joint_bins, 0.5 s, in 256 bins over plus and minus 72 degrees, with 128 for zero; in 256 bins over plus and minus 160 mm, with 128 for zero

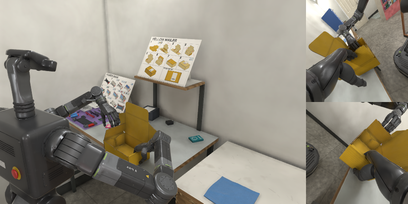R joints 41 49 -41 98 96 -69 -55, 440 -184 15, 3 15 -99, 12 98 15, 2, tips 18 44 121, 23 61 125, 4 60 124, -12 60 120, -28 59 109. L joints 66 24 -42 71 99 -95 -64, 504 85 134, -5 -19 -98, 25 95 -20, 89, tips 15 5 124, 21 -98 126, 4 -100 125, -12 -99 121, -28 -101 104. Torso joints 294. Base. Camera -376 -771 720, 80 50 -34, 53 -85 0

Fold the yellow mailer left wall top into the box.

128 128 128 128 128 128 128 0 128 128 128 128 128 128 128 128 128 128 128 128 128 128 128 124 123 123 131 124 137 131 69 130 94 124 128 150 128 128 143 128 128 133 128 128 132 129 129 128 128 128
